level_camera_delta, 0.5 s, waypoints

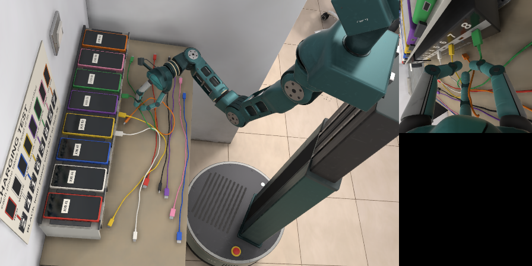R -18 1166 736, -56 64 -53, 53 77 37, 17, tips 0 -16 152, 15 9 153, -14 8 152. Base. Camera 1228, 15 87 47, 99 -17 0

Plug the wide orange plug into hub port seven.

R514498510505500506499t500500500i499500500m500500500 B500500500
